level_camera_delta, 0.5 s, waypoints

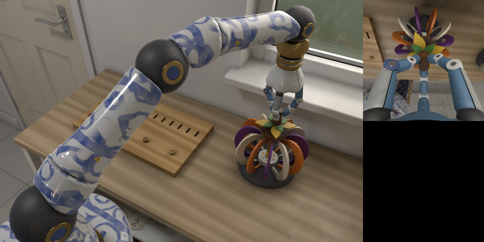R 245 590 669, 2 100 0, 53 -1 -85, 16, tips 0 -15 147, 14 8 147, -14 9 146. Base. Camera 816, -1 68 73, 100 2 0

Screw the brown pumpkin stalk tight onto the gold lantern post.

R500498499502623500485t500513493i483490490m516490490 B500500500
